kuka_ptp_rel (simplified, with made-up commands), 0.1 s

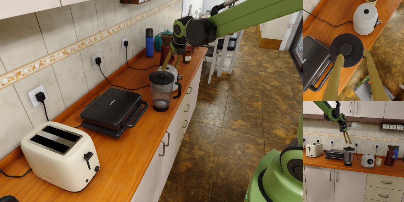R joints 18 8 118 -7 65 15, 696 -235 286, 36 -23 -90, -53 -85 0, 60. Torso joints 299. Camera 219 593 728, 48 -66 -57, -81 -59 0

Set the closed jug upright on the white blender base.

PTP_REL {A1 -0.07, A2 -1.35, A3 0.53, A4 -1.86, A5 0.51, A6 3.96}
GRIP(49.0)
